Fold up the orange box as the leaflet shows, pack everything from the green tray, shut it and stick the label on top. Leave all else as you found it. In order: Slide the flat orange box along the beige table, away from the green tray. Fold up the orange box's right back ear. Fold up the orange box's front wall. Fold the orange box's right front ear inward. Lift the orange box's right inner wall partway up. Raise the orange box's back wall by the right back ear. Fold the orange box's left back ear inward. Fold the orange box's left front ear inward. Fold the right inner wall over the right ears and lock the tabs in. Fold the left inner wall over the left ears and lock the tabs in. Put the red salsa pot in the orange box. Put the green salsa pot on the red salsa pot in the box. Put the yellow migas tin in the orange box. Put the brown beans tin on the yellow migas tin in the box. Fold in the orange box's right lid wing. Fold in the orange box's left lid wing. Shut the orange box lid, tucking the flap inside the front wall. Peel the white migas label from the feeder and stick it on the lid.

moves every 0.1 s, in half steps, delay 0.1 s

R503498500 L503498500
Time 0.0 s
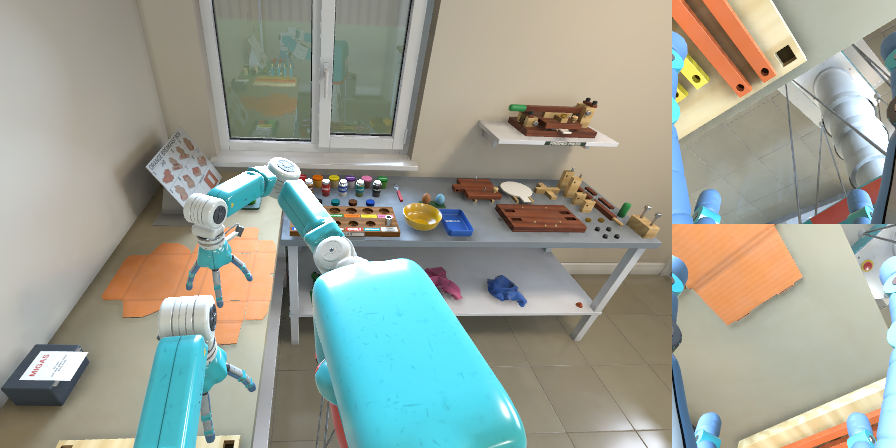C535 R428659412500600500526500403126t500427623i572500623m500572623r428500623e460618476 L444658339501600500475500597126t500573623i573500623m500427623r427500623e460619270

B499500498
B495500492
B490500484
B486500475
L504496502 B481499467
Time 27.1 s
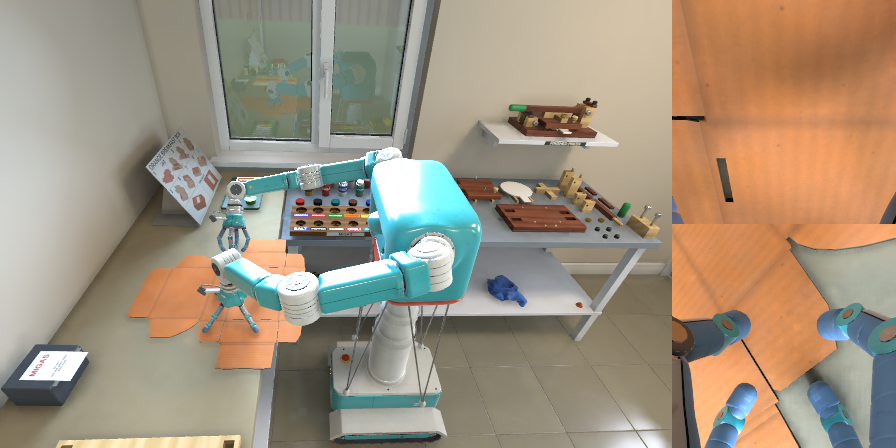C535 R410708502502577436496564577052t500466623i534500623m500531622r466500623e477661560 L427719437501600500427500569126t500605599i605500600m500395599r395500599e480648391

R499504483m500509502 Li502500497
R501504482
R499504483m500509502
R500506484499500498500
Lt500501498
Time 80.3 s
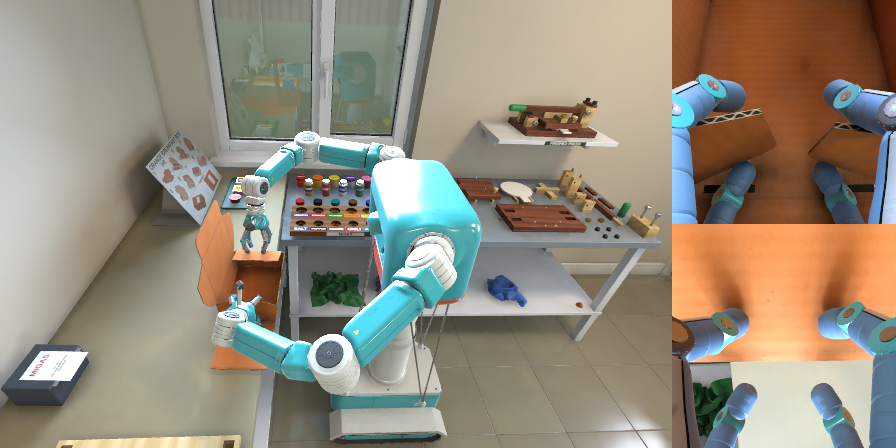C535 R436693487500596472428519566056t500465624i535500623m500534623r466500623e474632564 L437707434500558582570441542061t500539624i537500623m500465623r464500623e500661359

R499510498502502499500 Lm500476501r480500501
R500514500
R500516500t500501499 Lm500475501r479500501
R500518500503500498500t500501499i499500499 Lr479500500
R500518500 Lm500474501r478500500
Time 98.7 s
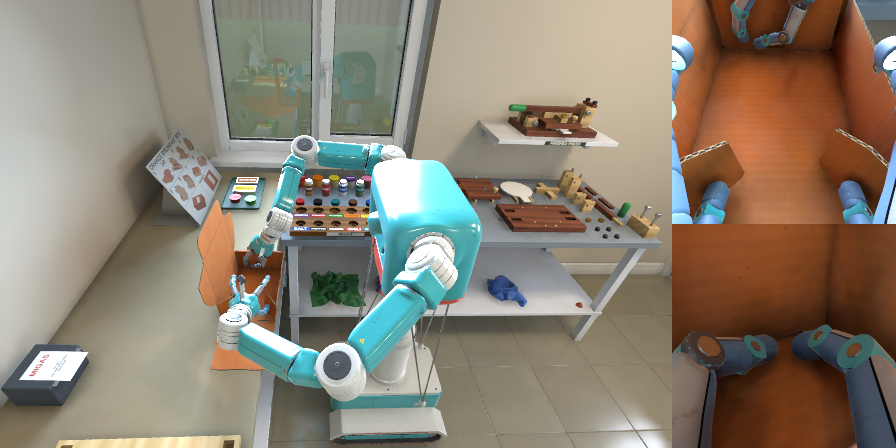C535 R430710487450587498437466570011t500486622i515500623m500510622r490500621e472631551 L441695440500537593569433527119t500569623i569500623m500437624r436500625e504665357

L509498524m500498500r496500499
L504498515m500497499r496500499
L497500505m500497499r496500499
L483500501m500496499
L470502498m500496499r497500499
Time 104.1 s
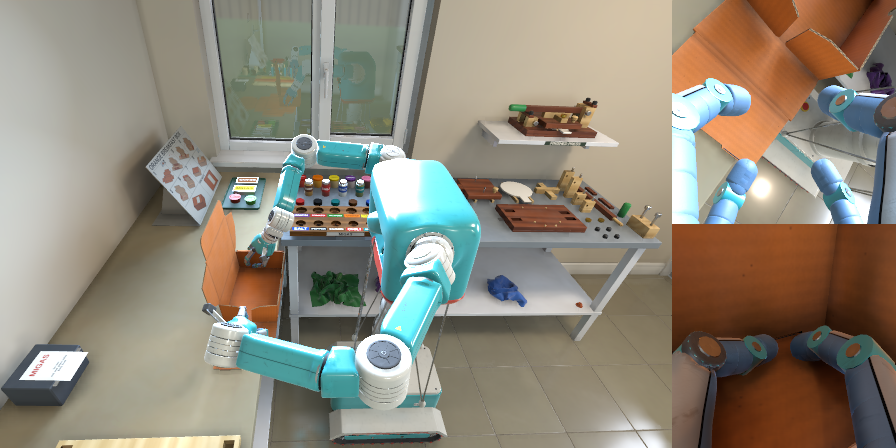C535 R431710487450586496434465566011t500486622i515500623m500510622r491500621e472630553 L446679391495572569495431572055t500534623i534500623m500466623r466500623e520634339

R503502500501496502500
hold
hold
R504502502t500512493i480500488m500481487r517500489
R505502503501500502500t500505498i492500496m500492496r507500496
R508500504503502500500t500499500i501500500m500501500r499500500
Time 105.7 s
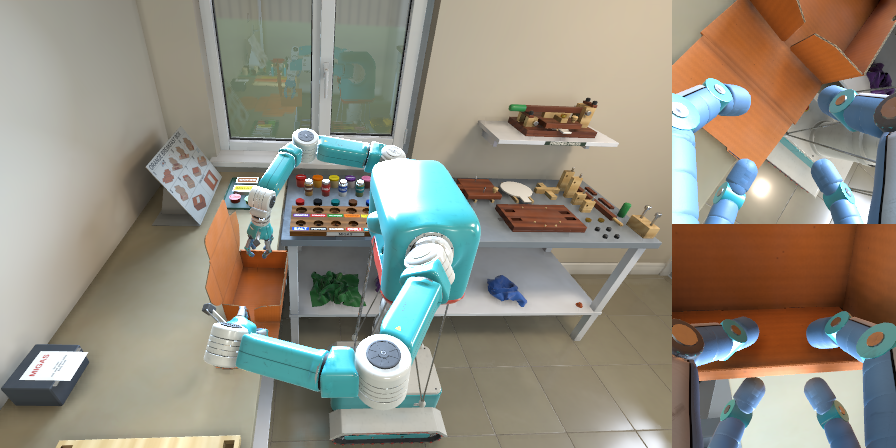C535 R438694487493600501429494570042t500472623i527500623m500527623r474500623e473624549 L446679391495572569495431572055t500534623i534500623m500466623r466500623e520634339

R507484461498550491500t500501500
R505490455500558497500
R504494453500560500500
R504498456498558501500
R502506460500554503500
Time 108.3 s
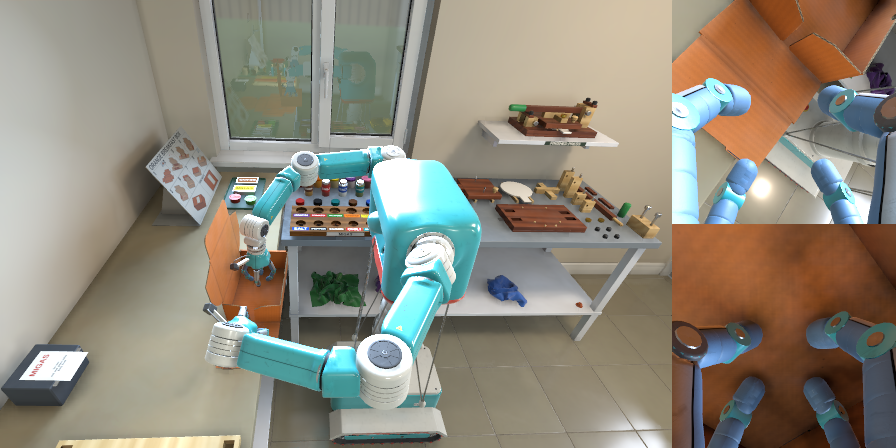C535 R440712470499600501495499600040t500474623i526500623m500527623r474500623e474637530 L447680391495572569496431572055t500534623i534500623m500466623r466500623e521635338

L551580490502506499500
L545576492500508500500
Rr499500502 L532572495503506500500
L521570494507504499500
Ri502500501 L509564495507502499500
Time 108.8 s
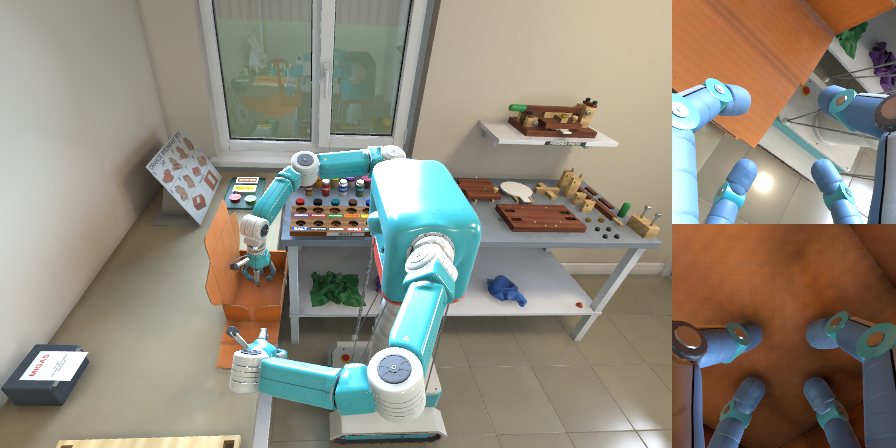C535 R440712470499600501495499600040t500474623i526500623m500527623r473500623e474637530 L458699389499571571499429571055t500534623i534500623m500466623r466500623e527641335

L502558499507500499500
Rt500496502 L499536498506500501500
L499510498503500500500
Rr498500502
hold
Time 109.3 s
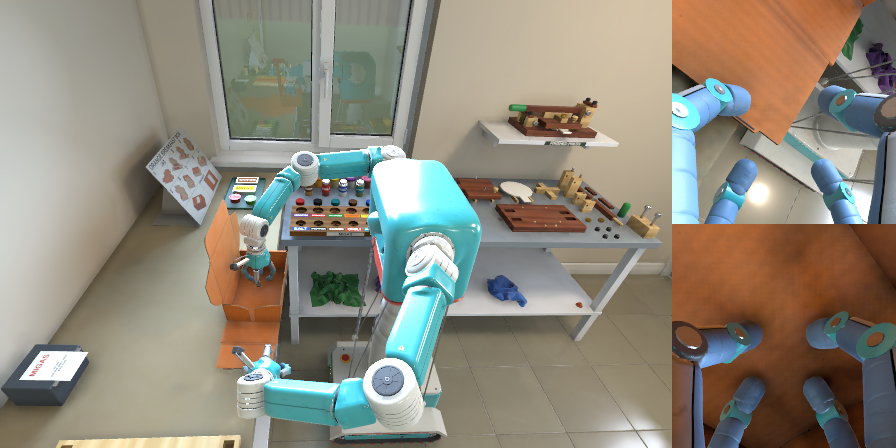C535 R440712470499600500495500600039t500474623i526500623m500526623r474500623e474637531 L460711389500567575500425567055t500534623i534500623m500466623r466500623e526648336

hold
hold
Rm500501500
Rt500495501 L499496498
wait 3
Ri503500501 L497500522
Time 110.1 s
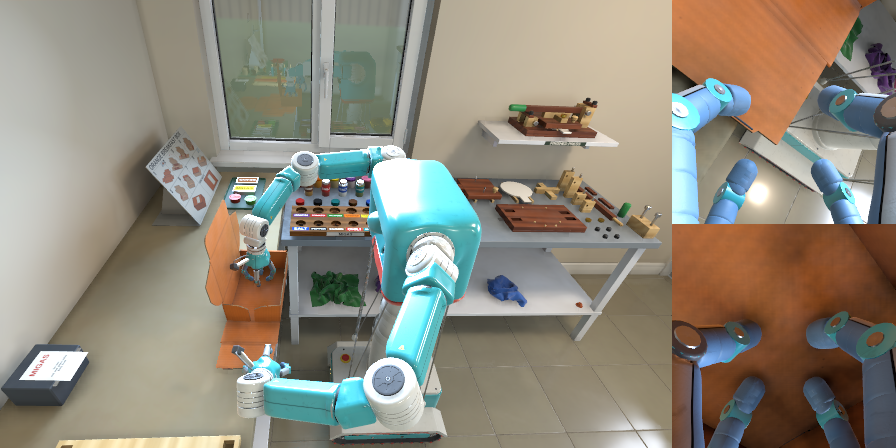C535 R440712470499600501495499600040t500473623i526500623m500527623r474500623e474637531 L460710389500567574500426567055t500534623i534500623m500466623r466500623e526648336

L496502544
L495502552e485500507
L496496547
Rr497500501 L496468534
Rr497500501 L498438520
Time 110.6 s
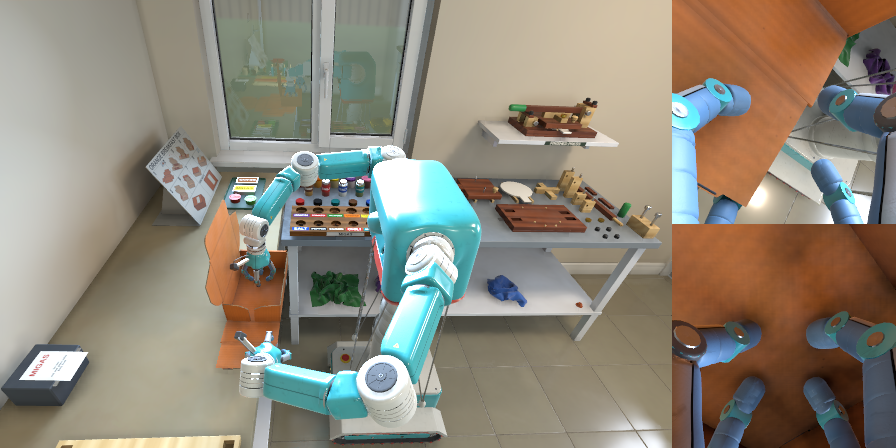C535 R440712470500600501495499600040t500473623i526500623m500527623r474500623e474637530 L459710400500567574500426567055t500534623i534500623m500466623r466500623e523648338

Rr497500501 L496422518
Rr497500502 L496424524
L494428531502500499500
Rt500496502m500500501 L490432539504500499500
L488438546
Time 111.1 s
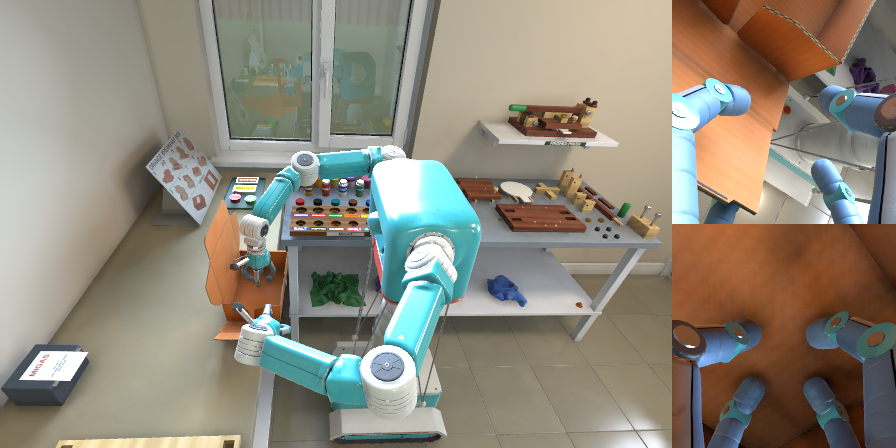C535 R440712470499600501495499600040t500473623i526500623m500527623r473500623e474637531 L458688408500566575499425566057t500534623i534500623m500464623r466500623e522639337

L488442553504500499500m500503500
L490450559506500501500
L490458564506500501500m500504499e470488516
Ri503500501m500499500 L491464569506500501500m500504499
L490466561
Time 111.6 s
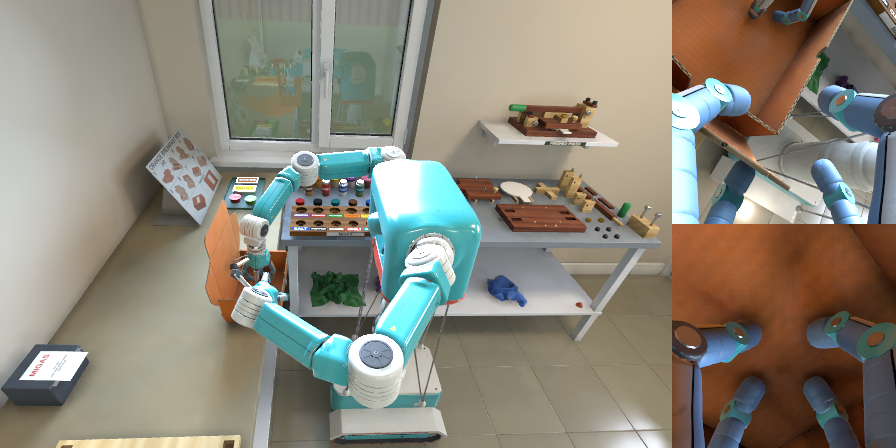C535 R440712470499600501495499600040t500473623i527500623m500527623r474500623e473637531 L456676422500563577499423563056t500534623i534500623m500465623r466500623e517637340

L492462516500500500500m500504500
Rr496500502 L494460469496500501500
L493462442494500502500
L489472437492506506500
L484498434495516517500m500499500
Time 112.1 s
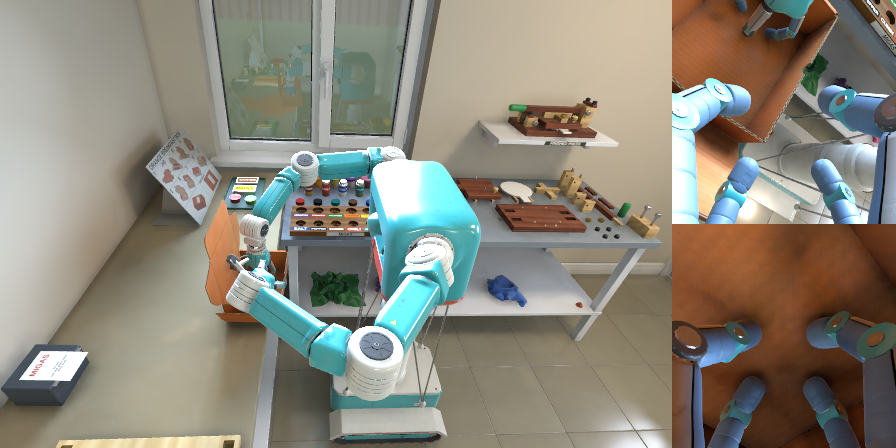C535 R440712470499600501495499600040t500473623i527500623m500527623r474500623e473637531 L453666418499566575503425566053t500534623i534500623m500468623r466500623e516632341

L480522429498524527500m500498500
L478540423500530533500
L476546425501532537500m500498500
L474550426503534539500
L474552426501534540500e494532505
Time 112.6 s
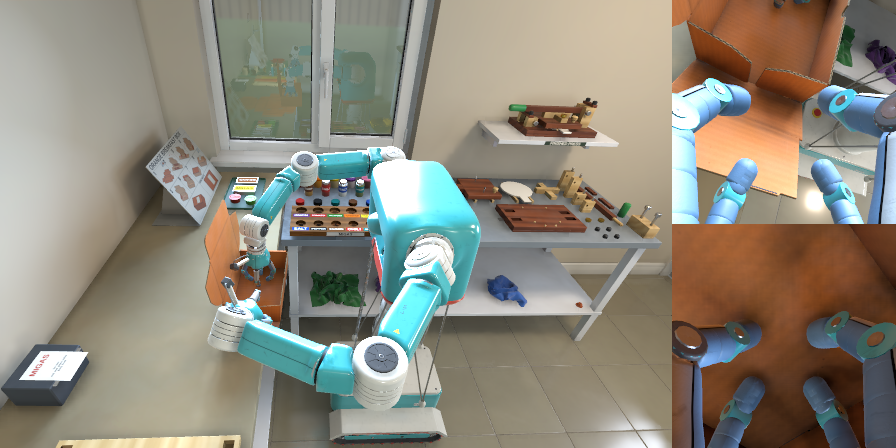C535 R440712470499600500495499600040t500473623i527500623m500527623r474500623e473637531 L447676398499565576543432559055t500534623i534500623m500466623r466500623e518640339

L473552424500534538500e487530510
L477548429500532536500e480530513
L486532457500520523500
hold
hold
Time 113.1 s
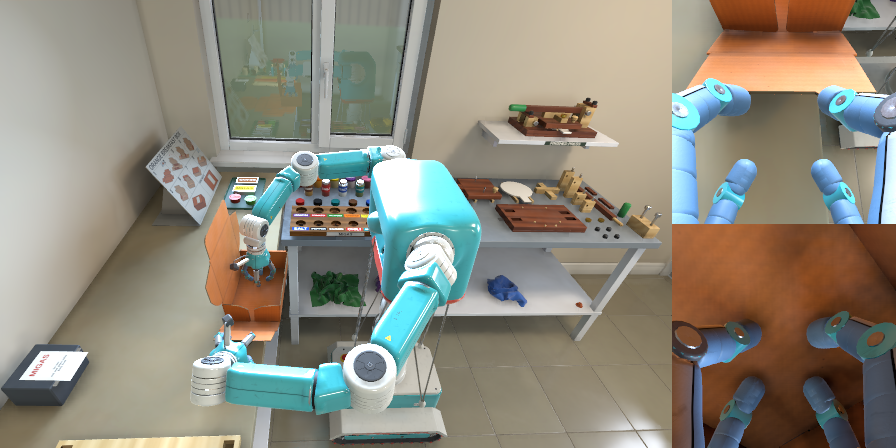C535 R440712470499600500495500600040t500473623i527500623m500527623r474500623e474637531 L443686384499564577570445546055t500534623i534500623m500466623r466500623e515645342

hold
Rr495500502 L497540492494502499500
Rt500495501 L497578490490502500500
L496586498490500500500
L497570512490500500500
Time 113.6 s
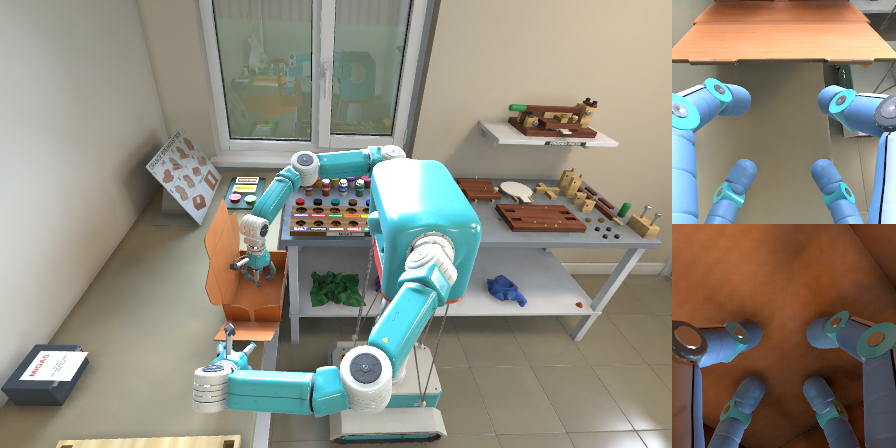C535 R440712470499600501495499600040t500473623i527500623m500527623r473500623e474637531 L442699383500568573570448549055t500535623i534500623m500466623r466500623e514650343

L498548540
L497524561
L497502574503500500500
L498486575507500499500
L499474572513500500500
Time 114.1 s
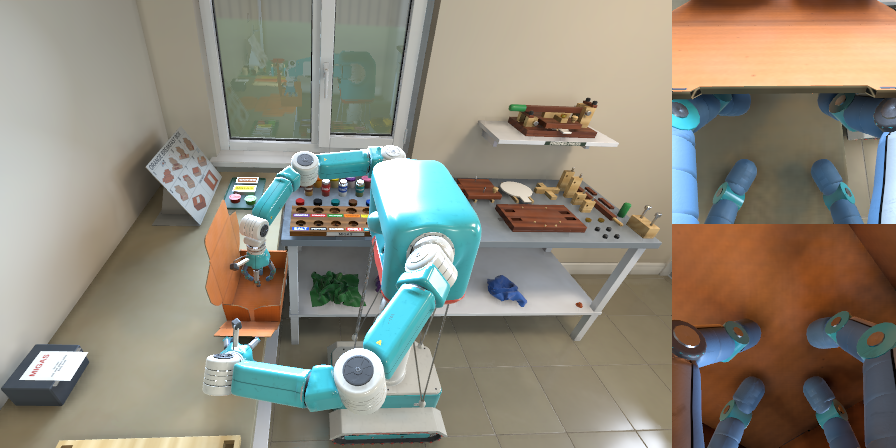C535 R440712470499600501495499600040t500473623i527500623m500527623r473500623e474637530 L442705399500568573570448548055t500535623i534500623m500466623r466500623e512654346

Rt500496502i503500502 L498466565517500499500
Rm500500501 L499464560516500500500e494500505
L498466555508500501500e491492505
L498470552e489488506
Ri504500501 L498474550494500499500
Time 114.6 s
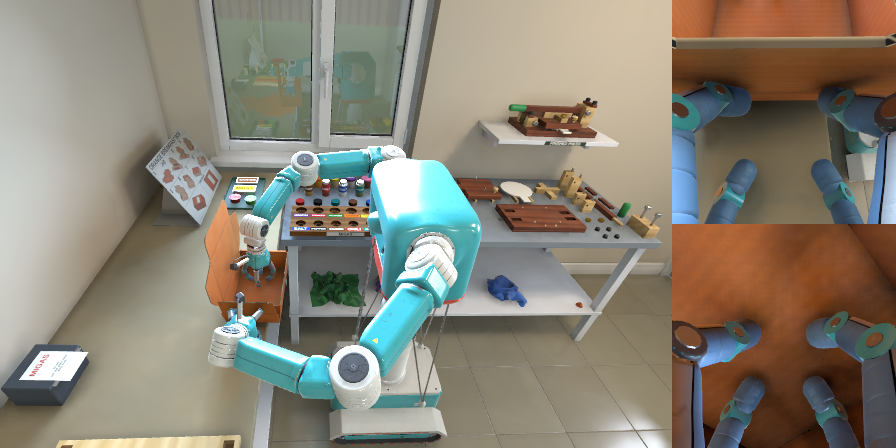C535 R440712470499600501495499600040t500473623i526500624m500526623r473500623e474637531 L442696415500561579571444543055t500534623i534500623m500466623r466500623e509653347

Rm500501500 L498482545490500500500
L498490540489500499500
L499496534487500500500t500501501
Rt500496501 L498500530487500500500
Rt500497501 L498506527484500500500
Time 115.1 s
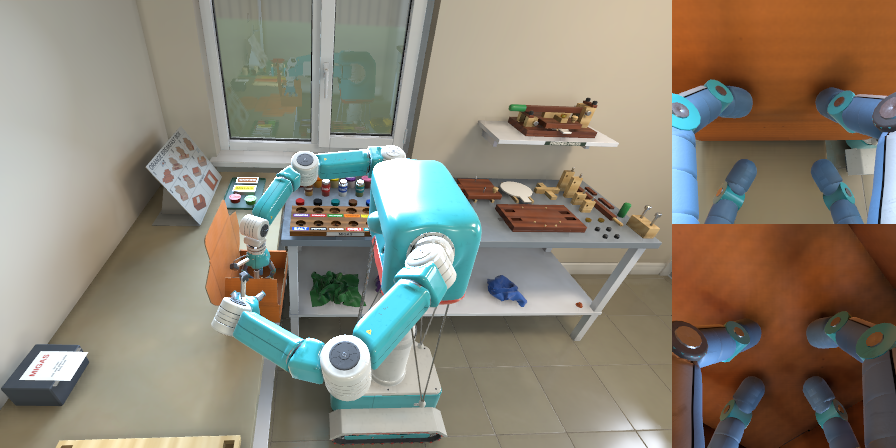C535 R440712470499600501495499600040t500473623i527500623m500527623r473500623e474637531 L442693424500569573571449549054t500533623i532500622m500466623r466500623e506650350

L497512522482500499500t500503501i503500501
L499514518479500499500
L500516513477500500500i505500502
Rm500501500 L501514507484500500500
Lt500499500i505500502
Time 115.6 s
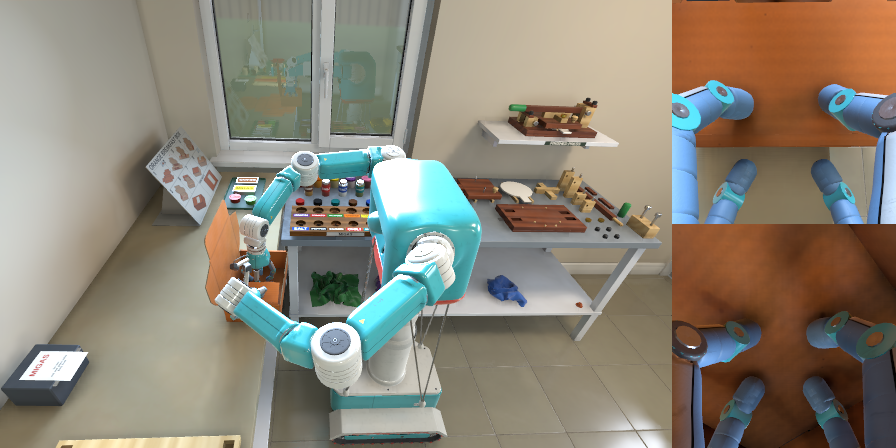C535 R440712470499600500495500600040t500473623i527500623m500527623r473500623e474637531 L442696428499580559571458557056t500535624i534500623m500466623r466500623e500645354

Ri504500501r494500502
L499504498i503500501
L499504498496500498500
L499510498488500497500
L497516500478500497500i501500501
Rt500498500 L498520501469500499500
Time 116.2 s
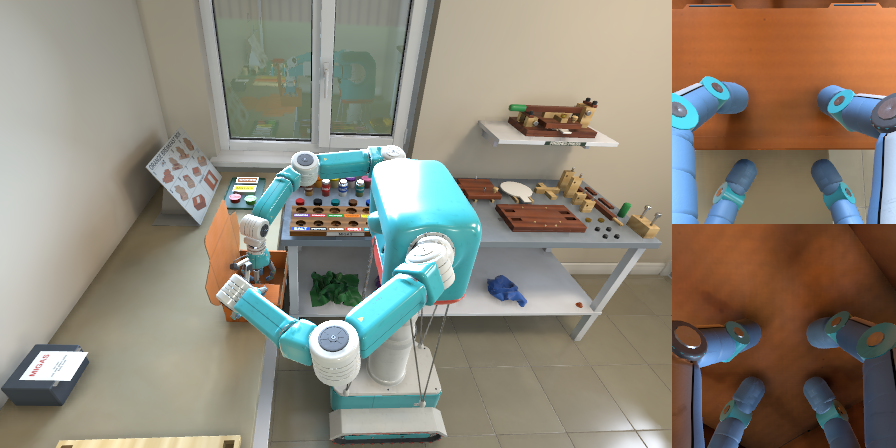C535 R440712470499600500495500600040t500473623i527500623m500527623r473500623e474637531 L442697429500584554570462560055t500534624i536500624m500466623r466500623e498644355

L499518506463500499500t500500499
L499520508460500498500i498500499
Rt500498501 L499522508458500498500
Rr494500503 L497522510460500498500i497500499
Rt500501500i497500499m500496499r502500500 L496522511463500499500t500499500i497500499
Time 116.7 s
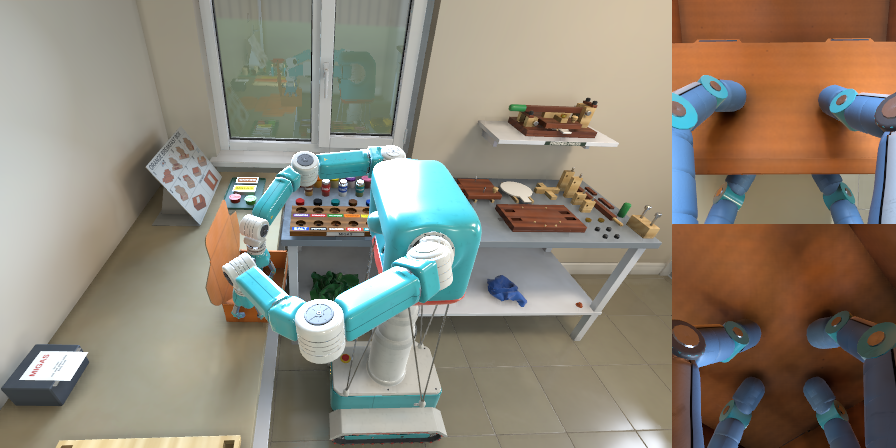C535 R440712470499600501495499600041t500473623i527500623m500527623r473500623e474637530 L442701430500596527571481568056t500535623i537500624m500466623r466500623e492639364

Rt500505498i491500497m500491497r508500497 L495520509466500499500t500498500i495500499m500505499r504500499
Rt500508497i488500496m500488496r512500496 L493518508472498500500t500494499i491500498m500510498r509500498
L495512504482498499500r509500498
R503516508 Lt500495499i493500499m500509498r509500498
R502516509t500501502i500500501m500501501r500500501 Lt500499500i496500500m500504499r505500499
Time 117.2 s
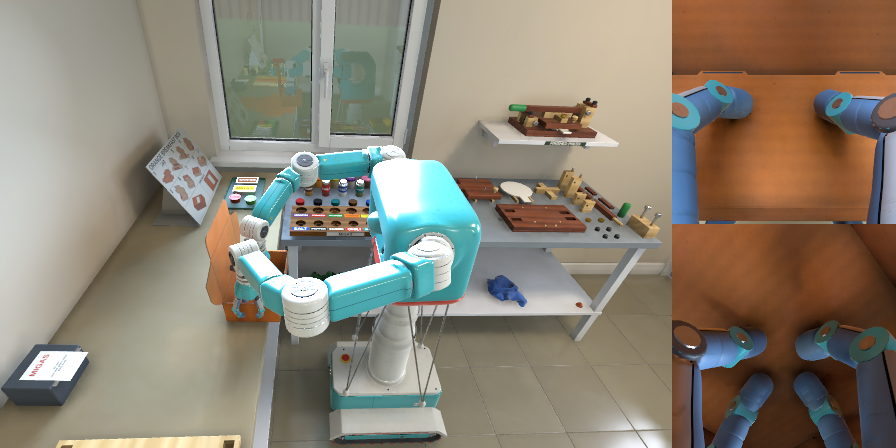C535 R440713469499600500495500600024t500479620i516500619m500516619r483500619e474637530 L441705432500600500570500571047t500531622i532500622m500470622r470500622e484636376

R502516509t500493504i511500504m500511504r489500504 Lt500501500i499500500m500501500r501500500
R502518509t500491505m500513504r488500504 Lt500502500i501500500m500499500r499500500
Rt500490505i513500504m500514504r487500504 L500500500500500503500t500500499i499500500m500501500r501500500
Rt500489505i512500504m500514504r487500504 L496502498500500513500t500492498i486500496m500513496r513500496
Rt500488505i512500504m500513504r487500504 L491504495500500523500t500491498i485500495m500515495r515500495e508488484
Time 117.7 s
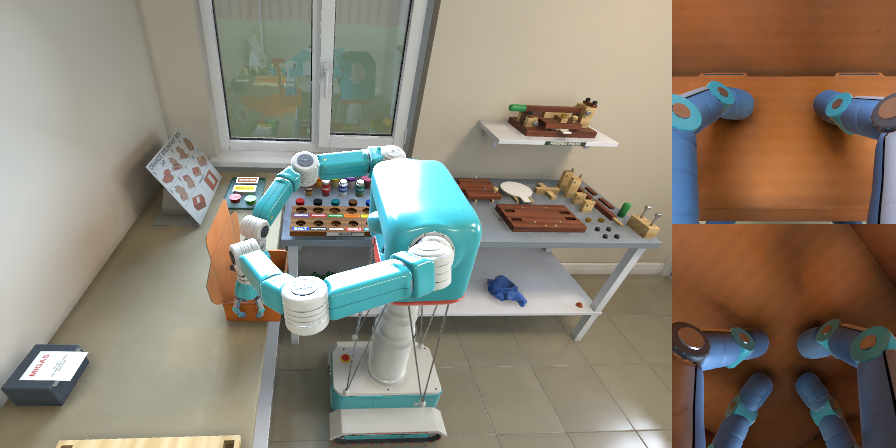C535 R440712469499600500495500600030t500479621i521500621m500522621r479500621e474637530 L441705432498600500570501571047t500531622i532500622m500470622r471500622e485636375

Rt500487505i512500503m500512504r487500504 L488502494500500528500t500488497i482500494m500517494r517500494e511486479
R502522506t500486505i512500503m500512504r488500504 L488500494500500528500t500489497i486500495m500516494r516500494
R502522506t500486504i511500503r488500504 L485500494500500528500t500490497i486500495m500516494r516500494
R504522505t500486503m500511503 L484500492500500528500t500490497i486500495m500517493r517500494
R505522503r490500503 L487502493499500524500t500489496i485500494m500517492r517500493
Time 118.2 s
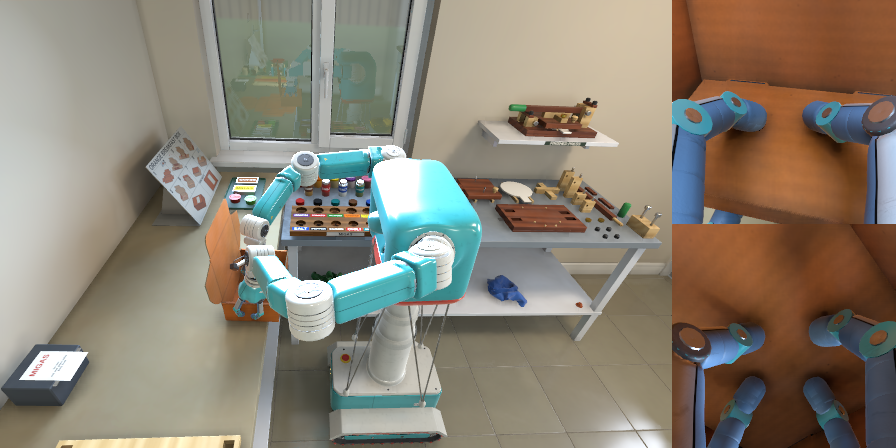C535 R439712470498600500495500600040t500475623i529500623m500528623r473500623e474637530 L439706431476597500569517571032t500523621i522500620m500478621r478500620e487634371

R505522503t500490502m500507502 L487504493498498520500i484500493m500518491r518500492
Rt500494502i501500501m500505502 L487506493499498518500t500487495i483500492m500518490r519500491
R502520503t500496502i500500501m500503502r493500502 L488506492499498518500t500487494i482500491m500519490r520500490
Rt500497501i498500500m500502501r494500502 L485506491498498517500t500486494i481500490m499520489r521500489
Rt500498501i497500500 L484506490498498517500t500486494i480500489m499520488r522500489
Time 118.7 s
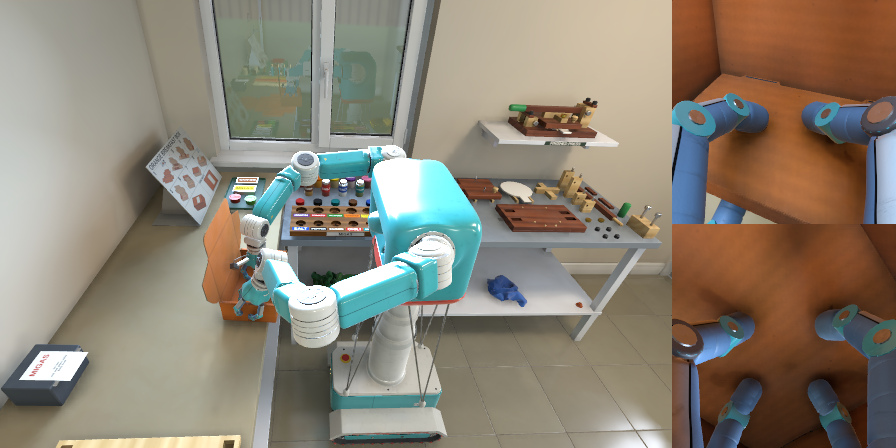C535 R440712470499600500495500600049t500468625i533500625m500531624r470500624e474637530 L437706431459591501565528571029t500523620i521500621m500480621r479500620e489635367

Rt500499500i496500499m500501500r496500501 L485506491498498517500t500487494m499520487
Rt500500501i495500499m500500501 L487506493497498515500i480500489m499520487r521500488
Rt500501500i494500499m500499500r497500501 L489504493497498510500t500490495m499519488r521501488
Rt500502500m500498500r498500501 Lt500491496i481501490m499519488
Rt500503499i498500499 L493502498m499517490
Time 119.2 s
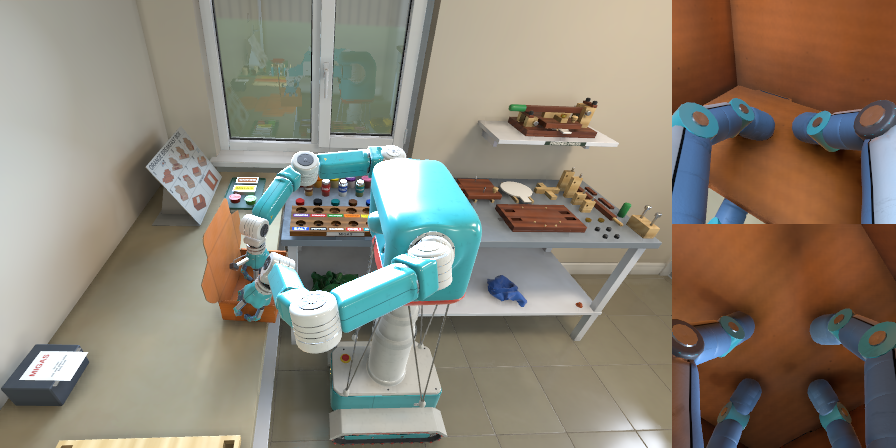C535 R439712470499600500496500600049t500468625i528500624m500531624r470500624e474637530 L435706429448585500561537570012t500513617i515500617m500488617r487500617e490637366

Rt500504499m500496499r499500500 Lm500516489
Rt500505499r500500501 Li483500490
Rt500505499m500495499r500500501 Lt500494496
Rt500506499m500495500r501500501 L494502499501498502500t500496498i486500493m500513492r514500492
R504520505503500500500m500496500 L494508499501498504500t500499500i491500496m500509495r509500495
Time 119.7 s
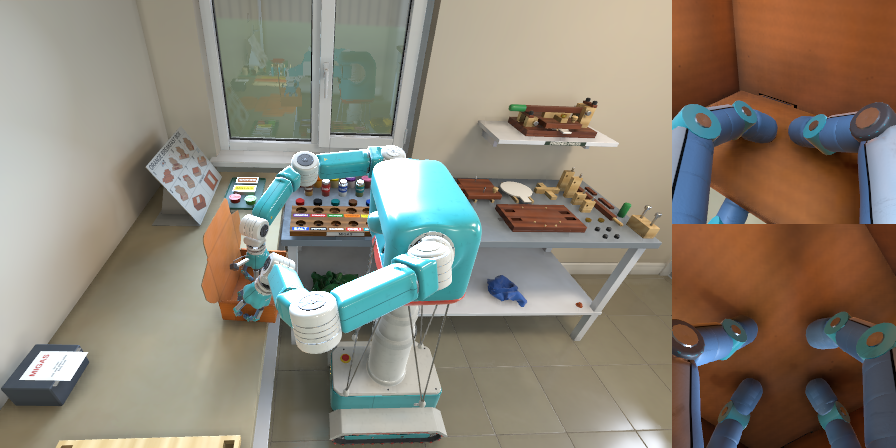C535 R440712470499600500495500600045t500471624i526500623m500529623r471500623e474637530 L435706429448585500561537570012t500513617i515500617m500488617r487500618e490637366

Rt500505499 L496514498499498508500t500502501i494500498m500505497r506500497
Rm500497500r500500501 L496520498500498510500t500504502i497500499m500502499r503500499
L494524499500498510500t500505502i499500500m500501500r501500500
Rm500498500 L496524498500498510500t500504502i500500501m500499501r500500501
L496528498500498510500t500503501i501500501m500498501r499500501
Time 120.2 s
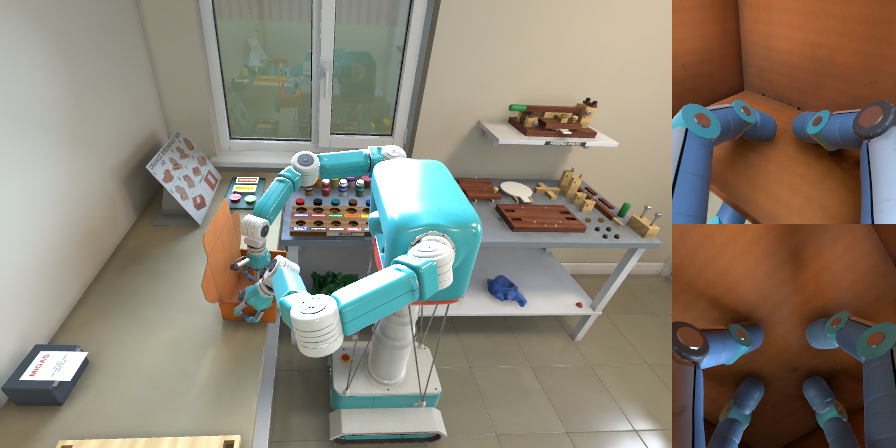C535 R440712470499600501495499600037t500475623i527500623m500526623r473500623e474637530 L435707430441581500557542570017t500517619i515500618m500488618r487500618e491639365

Lt500502501i501500501m500498501r498500501
R498520504t500499500 L497502500500500500500t500497500i497500500m500503500r503500500
Rm500499500
Ri500500501r499500502 Li496500499r504500499
L497500500t500498500i496500499m500504499r505500499
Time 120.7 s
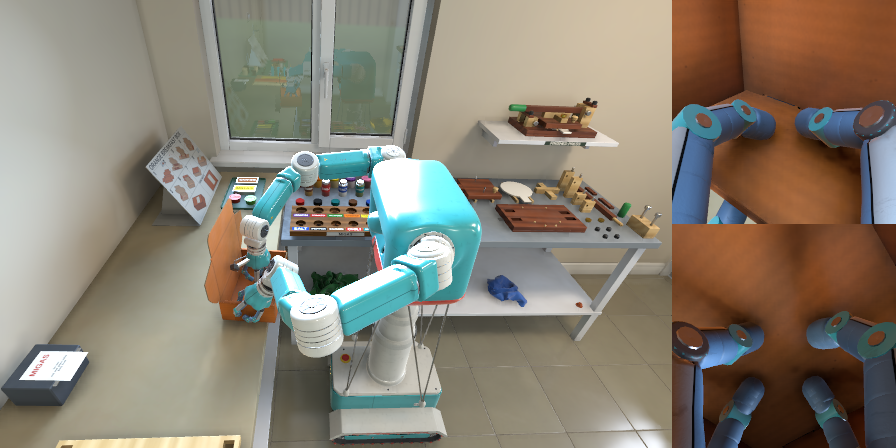C535 R440712470499600501495499600037t500475622i527500623m500526623r473500623e474637530 L435707429442581501559541570016t500517620i515500619m500487619r486500619e491639365

Rt500498501 Lt500498500
Lm500503499r504500499
Rt500498501i501500501m500500501 L497506500499498506500t500499500
Rt500497501 L496514498499496511500
Rm500501500 L496520498499496511500m500502499r503500499
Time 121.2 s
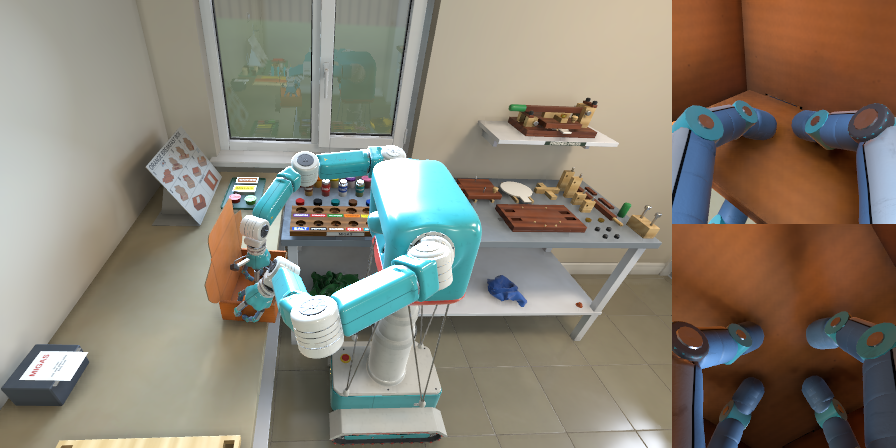C535 R440712470499600501495499600037t500475623i526500623m500526623r473500623e474637530 L435707429440580501558542570014t500516620i515500620m500488619r487500620e491639365

Rt500497501 L496524498i497500499
Rt500497501r500500502 L496526498
hold
Rt500496501
L496524498497496510500r502500499
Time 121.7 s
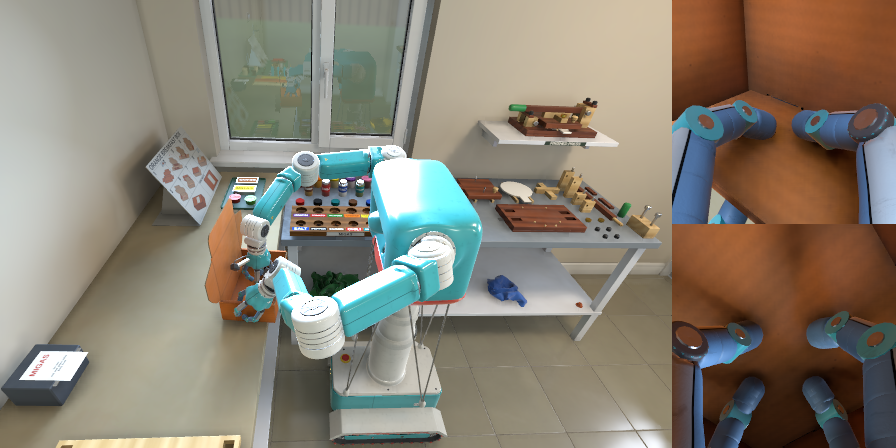C535 R440712470499600501495499600039t500474623i527500623m500526623r473500623e474637530 L435707429439579501557542570014t500516620i515500620m500488619r487500620e491639365

hold
Rt500496501i502500501m500501500r498500502
R498494504t500486501i511500501m500510500r488500502 L498522497t500495497i491500495m500508496r509500495
R498454504t500475500i522500500m500518500r477500501 L499516498t500493496i487500493m500511494r512500493
R500416503500498500500t500472499i528500499m500525500r468500499 L500512497t500493496m500511494r512500493
R507402505498494501500t500479499i524500499m500525500r475500498 L500508497
R515412516498488501500t500490499i515500499r486500498 L499506496i487500493
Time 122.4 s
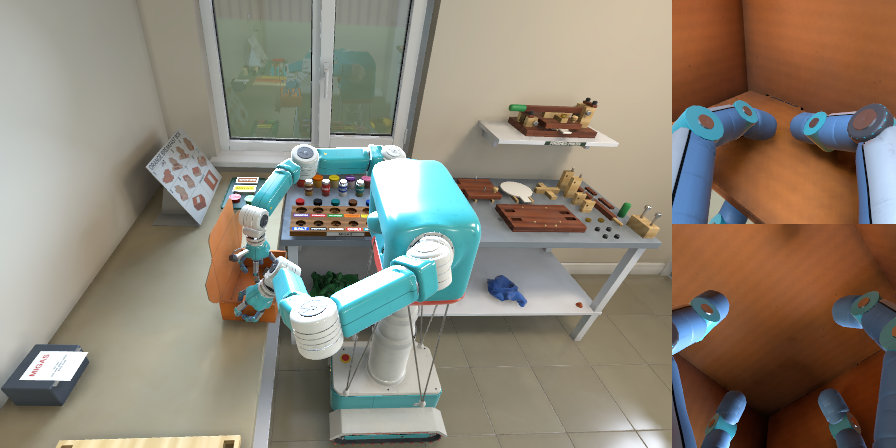C535 R440700471499600501494499600085t500447623i549500624m500545624r450500625e473631532 L435707429439579501557543570012t500514619i515500619m500489619r488500619e491639365

R526426530498478501500t500497500r495500499 L498504497499496508500
R537442547496466501500i502500500 L493504495
R547456562496456501500 L488502494499496506500
R553466570496450501500 L485502494499494506500
R556470571493448501500 L484502492r511500494
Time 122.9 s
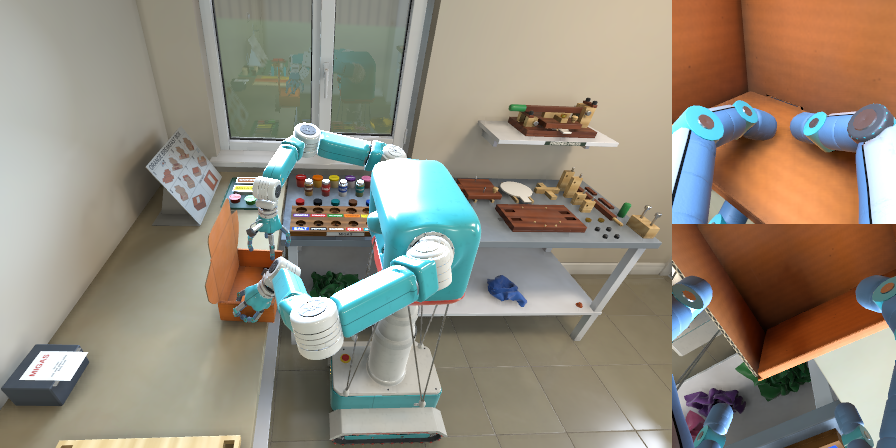C535 R451683484498600497461502592104t500441623i559500623m500558623r441500623e474617555 L433706429438578499554544572012t500514619i515500619m500489619r489500619e491640365

R552476566494454499500 L478502492499494506500
R543480555497462500500 L469502489499492506500
R530486538497472500500 L455500485498490504500
R519490524497482500500 L443500479500488503500
R510494510 L454498483
